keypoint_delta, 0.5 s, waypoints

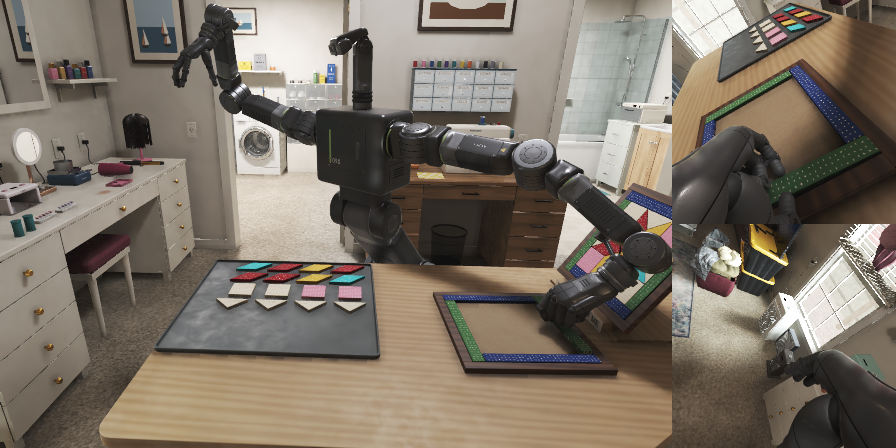R -433 39 1368, 0 100 0, -67 0 -74, 96, tips 15 -12 123, 21 106 124, 4 106 125, -13 107 122, -28 104 102. L 484 502 754, 0 98 19, 100 0 1, 9, tips 17 -30 107, 18 -63 109, 7 -44 68, -10 -42 60, -22 -40 54. Base. Camera 514, 0 35 94, 100 -1 0

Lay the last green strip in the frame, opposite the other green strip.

R500500500 L503502497505500506496500506t500502500i500499500m500500500r500500500l500500500 B500500500
